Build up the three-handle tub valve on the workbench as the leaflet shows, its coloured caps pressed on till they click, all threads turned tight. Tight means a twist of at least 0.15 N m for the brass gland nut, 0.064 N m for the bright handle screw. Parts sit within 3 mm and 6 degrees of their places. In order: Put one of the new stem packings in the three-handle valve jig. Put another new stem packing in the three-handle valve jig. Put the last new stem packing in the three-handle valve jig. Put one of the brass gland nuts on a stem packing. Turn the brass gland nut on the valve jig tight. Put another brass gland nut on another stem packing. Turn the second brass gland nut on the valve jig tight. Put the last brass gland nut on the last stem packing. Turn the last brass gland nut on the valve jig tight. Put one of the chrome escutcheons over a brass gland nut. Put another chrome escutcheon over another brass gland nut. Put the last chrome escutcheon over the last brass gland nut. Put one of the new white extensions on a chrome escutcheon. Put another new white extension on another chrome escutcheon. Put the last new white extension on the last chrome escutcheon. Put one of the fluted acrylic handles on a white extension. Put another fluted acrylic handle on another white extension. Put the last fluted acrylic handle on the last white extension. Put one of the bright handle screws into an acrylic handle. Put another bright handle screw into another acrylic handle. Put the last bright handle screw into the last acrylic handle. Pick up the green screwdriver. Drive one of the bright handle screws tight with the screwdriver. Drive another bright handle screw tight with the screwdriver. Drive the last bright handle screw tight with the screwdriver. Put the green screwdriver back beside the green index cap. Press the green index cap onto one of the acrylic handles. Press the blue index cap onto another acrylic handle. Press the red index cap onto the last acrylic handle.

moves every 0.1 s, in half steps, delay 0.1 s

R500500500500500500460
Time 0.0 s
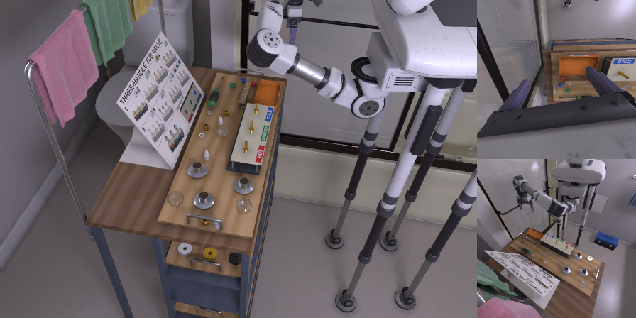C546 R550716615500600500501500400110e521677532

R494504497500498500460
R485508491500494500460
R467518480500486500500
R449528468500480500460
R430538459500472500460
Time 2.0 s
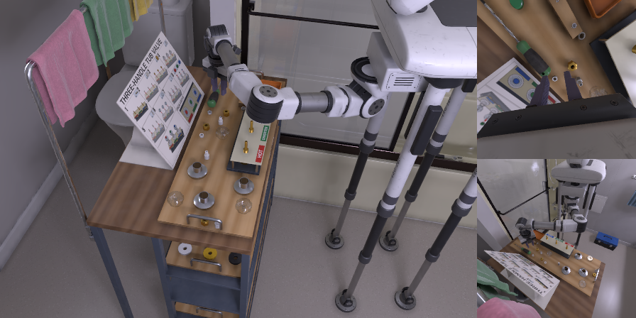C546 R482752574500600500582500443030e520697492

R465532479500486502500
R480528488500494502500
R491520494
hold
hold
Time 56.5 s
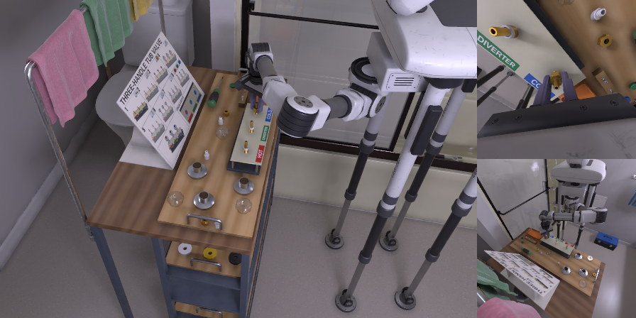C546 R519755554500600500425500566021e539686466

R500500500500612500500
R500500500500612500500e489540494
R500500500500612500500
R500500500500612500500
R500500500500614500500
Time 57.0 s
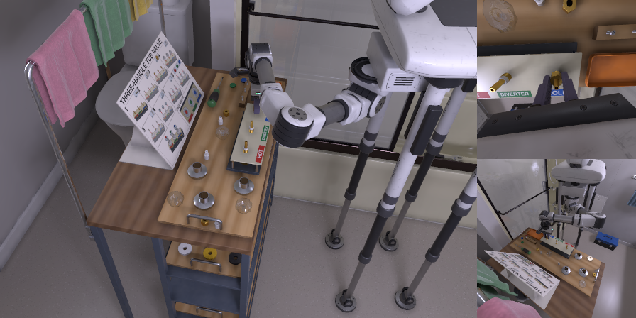C546 R519755554500600500511500599021e537695465

R500500500500614500500e492534499
R500500500500614500500
R500500500500612500500
R500500500500612500500
R500500500502614500500
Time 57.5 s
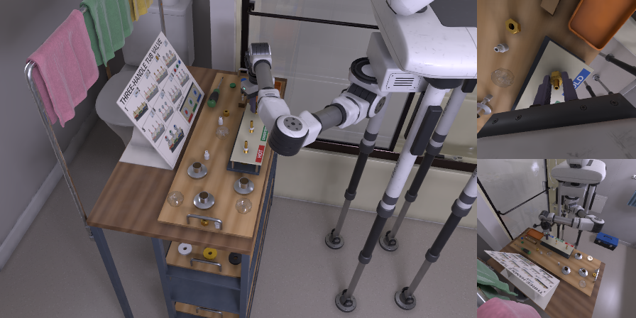C546 R519755554500600500589500546021e535703466

R500500500502614500500e493536503
R500500500500614500500
R500500500500614500500e497506504
R500500500500612500500e502488498
R500500500500612500500
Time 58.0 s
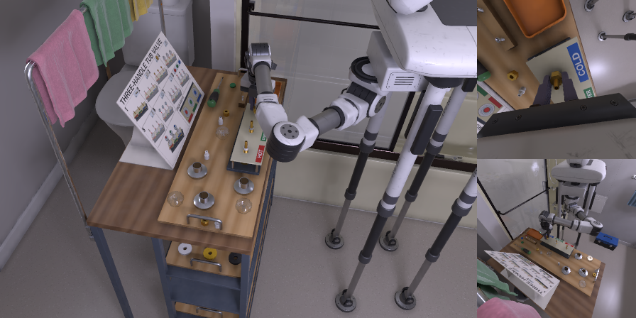C546 R519755554500600500587500450021e533709466

R500500500500614500500
R500500500500614500500e500500500
R502498500502614500500e504486499
R502498500502612500500
R502498500500614500500
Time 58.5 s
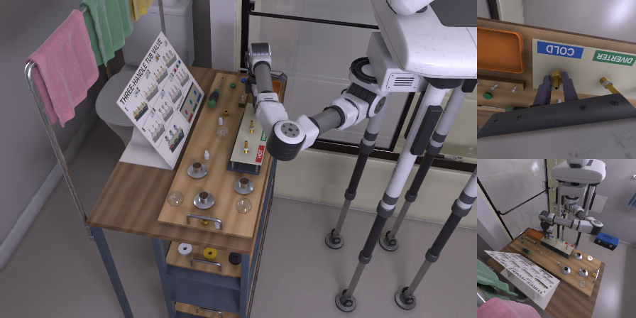C546 R519755554500600500507500400021e533708466

R502498500500614500500e500498498
R500498500500614500500e503486496
R500498498500612500500
R500498498500608500500
R500498498500580500500
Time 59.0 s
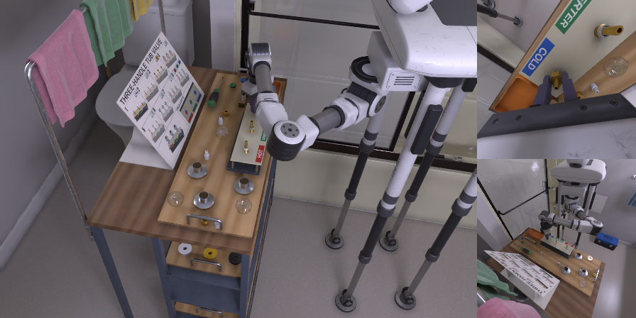C546 R519755554500600500421500439021e533708466

R500498498500548500510
R500498498500522500500
hold
hold
R500500500500492500500
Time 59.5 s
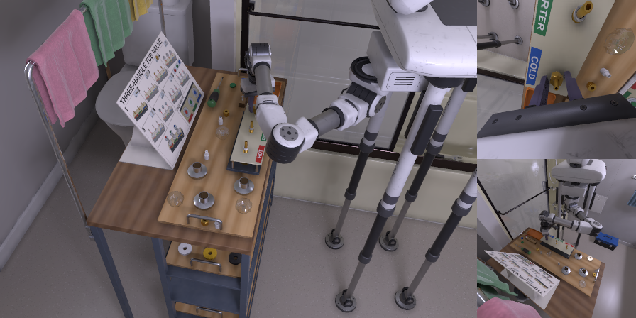C546 R519755553500600500406500467031e533710466

R500500502500454500500
R500500500500414500500
R500500500500390500500
R500500500500386500500
R500500500500384500500
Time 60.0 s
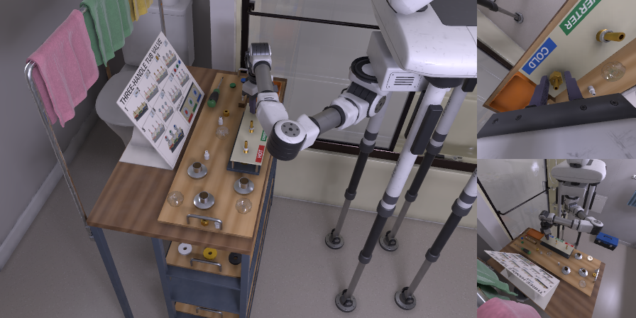C546 R519755554500600500440500420031e534707466

R500500500500384500500
R502500500500384500500
R500500500500386500500
R500500500500386500500
R500500500500384500500
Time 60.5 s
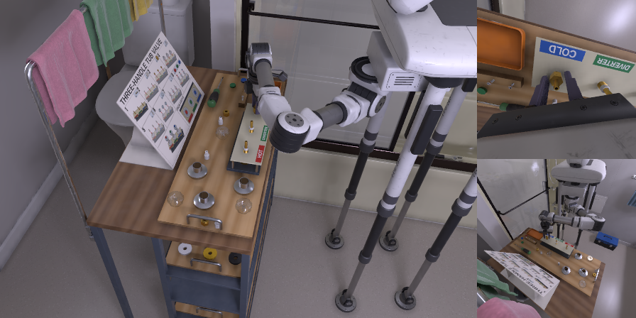C546 R519755554500600499536499407031e535700466

R500500502502384500500
R500500500500384500500e512460502
R500500500500386500500
R500498500500386500500
R500498502500384500500
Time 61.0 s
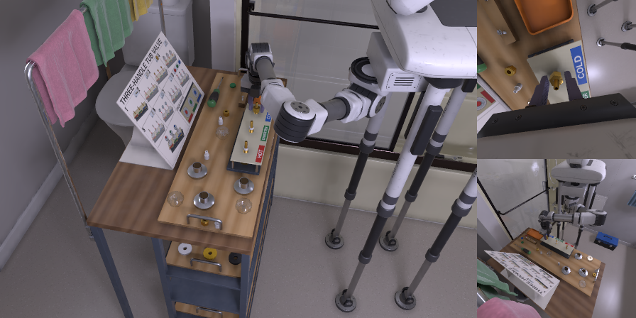C546 R519755554500600500598500480031e538690466

R500500500500384500500e504488501
R500500500500384500500e502498498
R500500500502386500500e498512498
R500500500500384500500e498506498
R500500500500384500500
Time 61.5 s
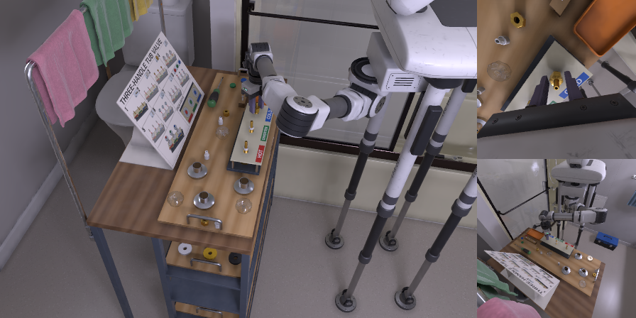C546 R519755554500600500569500572031e539687467

R500500500500384500500e500500500
R500500500500386500500e500500500
R500500500500386500500e496512499
R500500500500384500500e498506502
R500500500500384500500
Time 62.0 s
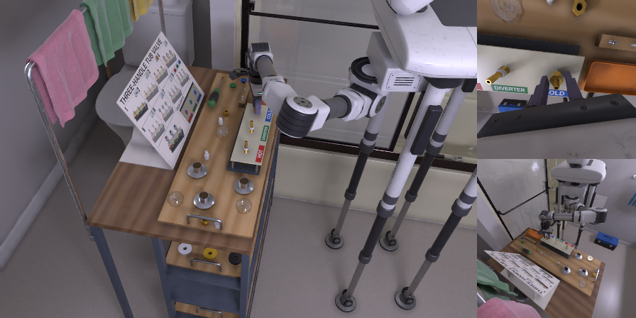C546 R519755554500600500476500597031e539687467

R500500500500392500500e500500500
R500500500500430500500e494518499
R500500500500470500500
hold
R500500500500500500494
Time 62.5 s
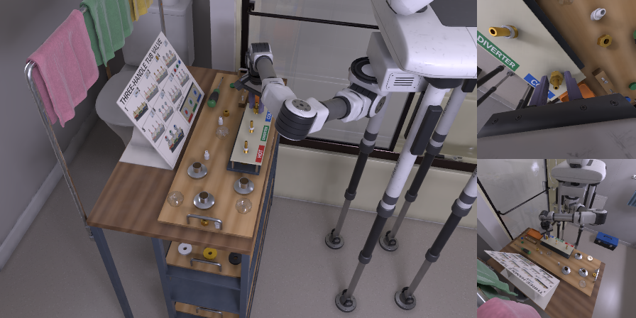C546 R519755554500600500424500565031e538689466

hold
R500500500
hold
R500500500500500500494
hold
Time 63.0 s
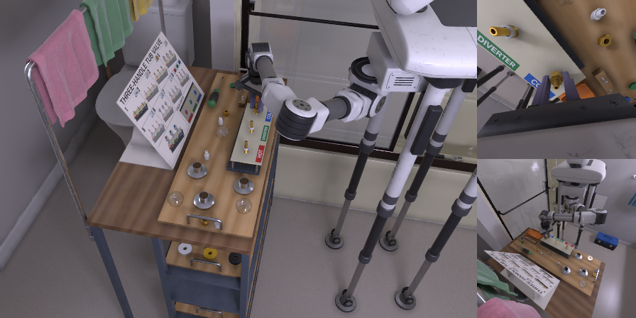C546 R519755554500600500424500565021e538689466

R500500500500500500494
hold
hold
hold
R500500500500544500500
R500500500500588500500
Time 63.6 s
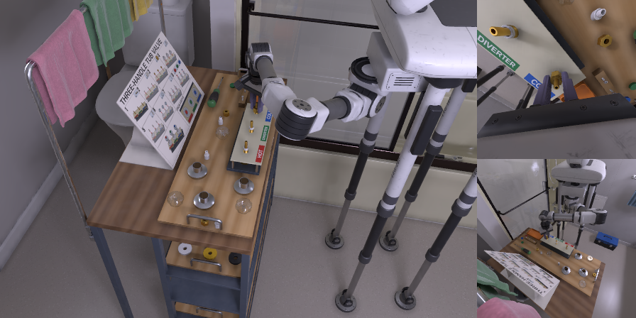C546 R519755554500600500425500566021e538689466

R500500500500612500500
R500500500500614500500
R500500500500614500500e491538496
R500500500500612500500
R500500500500612500500
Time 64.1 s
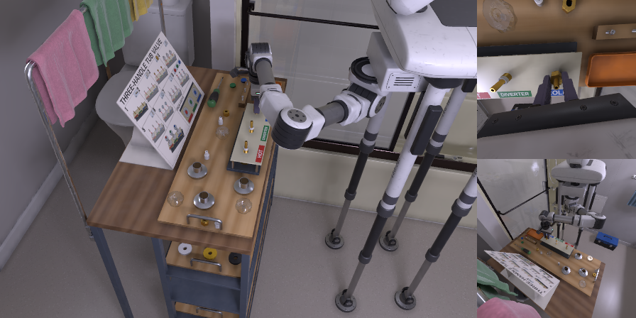C546 R519755554500600500511500599021e536696465

R500500500500614500500
R500500500500614500500e492536501
R500500500500614500500
R500500500500614500500
R500500500502614500500
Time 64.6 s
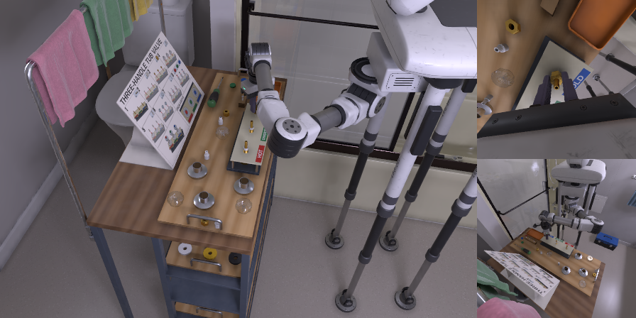C546 R519755554500600500589500545021e534705466

R500500500502612500500
R500500500500612500500e500498498
R500500500500614500500e502486498
R500500500500614500500
R500500500500614500500
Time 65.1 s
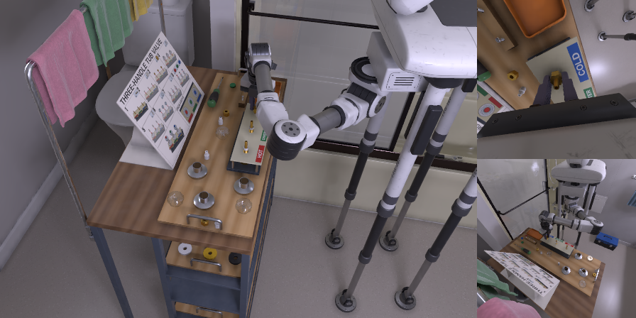C546 R519755554500600500587500450021e534707466

R500500500500614500500e498508500
R502500500500614500500e503488496
R502500500500614500500
R502500500500614500500
R502500500500614500500e500502498
